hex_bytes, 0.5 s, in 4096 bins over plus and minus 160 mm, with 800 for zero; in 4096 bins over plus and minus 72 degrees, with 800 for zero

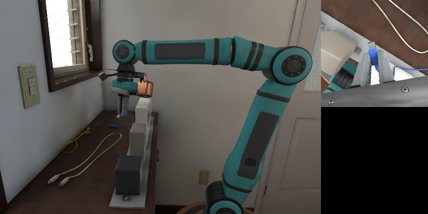R -138 225 711, -6 99 -11, -70 4 71, 13. Camera 390, 1 27 96, 100 -4 0

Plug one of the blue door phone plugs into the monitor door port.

4614997FD755859B2DFF0
